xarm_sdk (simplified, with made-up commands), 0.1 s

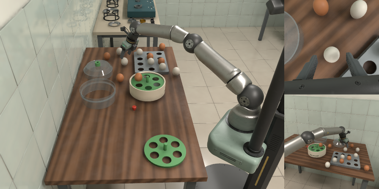R 839 -29 82, 40 -1 -91, -1 -100 0, 62. Base. Camera -155 1086 872, 49 -64 -60, -79 -61 0
arm.set_servo_cartesian([838.7, -29.0, 82.3, 179.9, -23.9, -0.6])
arm.set_gripper_position(480)
base.move(0.0, 0.0, 0.0)

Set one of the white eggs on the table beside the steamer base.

arm.set_servo_cartesian([839.5, -28.3, 77.3, 179.9, -23.9, -0.5])
base.move(-0.1, 0.1, 0.0)
